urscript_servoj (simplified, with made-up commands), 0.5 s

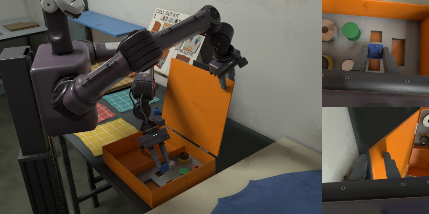R joints 132 28 -120 78 -64 38 29, 612 -129 1134, 23 30 -93, -85 -40 -34, 32. L joints 90 7 -106 112 -45 -26 -60, 353 -169 863, 23 -51 -83, -91 -41 0, 27. Torso joints 685. Base. Camera 175 -1244 1646, 15 88 -45, 98 -20 -6
right: servoj([2.3061, 0.4944, -2.0893, 1.3587, -1.1243, 0.6635, 0.5102])
right: rq_move(182)
left: servoj([1.5660, 0.1231, -1.8546, 1.9463, -0.7933, -0.4488, -1.0554])
left: rq_move(192)
set_torso([0.685])
set_base([0.000, 0.000, 0.0000])

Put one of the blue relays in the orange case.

right: servoj([2.3052, 0.4938, -2.0888, 1.3566, -1.1239, 0.6651, 0.5101])
left: servoj([1.5526, 0.1006, -1.8580, 1.9183, -0.7764, -0.4584, -1.0690])
left: rq_move(198)
set_base([0.000, 0.000, -0.0003])
